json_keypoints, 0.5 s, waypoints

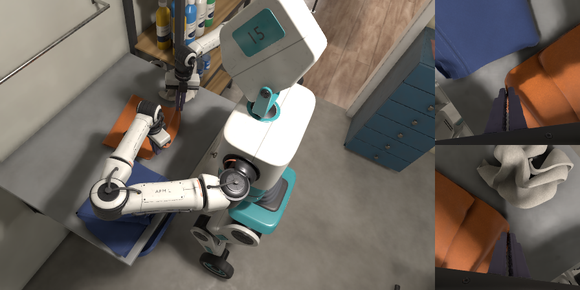R 419 -107 230, 2 11 -99, -81 -58 -8, 5. L 380 121 230, 1 -9 -100, 96 -28 4, 5. Base. Camera 3 602 1201, 16 -53 -83, -88 -45 12
{"right": {"points": [416.6, -120.5, 349.6, 428.8, -99.7, 231.4, 408.3, -114.2, 229.4]}, "left": {"points": [378.4, 131.7, 349.4, 392.0, 117.3, 230.4, 367.8, 124.5, 229.5]}, "base": [0.0, 0.0, 0.000]}

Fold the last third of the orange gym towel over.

{"right": {"points": [452.0, -121.1, 383.1, 462.5, -96.9, 265.3, 438.4, -107.4, 263.9]}, "left": {"points": [416.4, 141.3, 382.9, 425.4, 124.6, 263.7, 398.7, 127.3, 264.3]}}
